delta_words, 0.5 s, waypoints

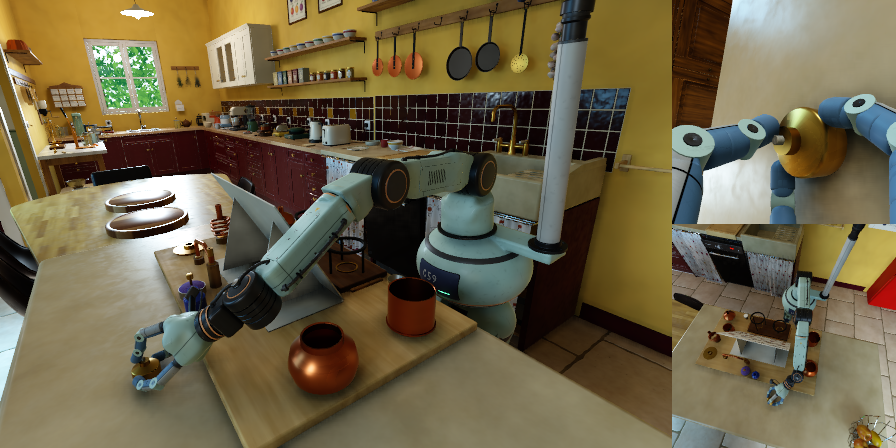R -369 445 525, -87 50 2, 50 87 -1, 35, tips 0 -12 145, 30 16 146, -27 14 146. Base. Camera 477, -1 34 94, 100 4 0

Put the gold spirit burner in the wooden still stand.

R up 26 tipaway 0 close 16t500512494i481490493m519491492 B500500500
